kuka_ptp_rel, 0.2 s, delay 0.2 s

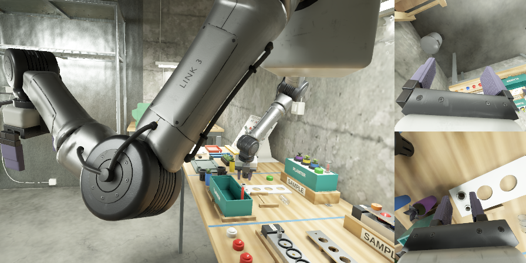R joints 2 65 -65 99 17 -57 -44, 230 -479 947, 11 -35 -93, -96 -30 0, 38. L joints 21 21 -8 104 -151 115 22, 495 294 1194, 8 -7 -99, 10 -99 7, 94. Torso joints 683. Base. Camera -4 612 1345, 40 -90 -18, -91 -41 4

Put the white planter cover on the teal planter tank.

R: PTP_REL {A1 0.07, A2 -0.94, A3 0.01, A4 -1.65, A5 0.02, A6 0.62, A7 -0.02}
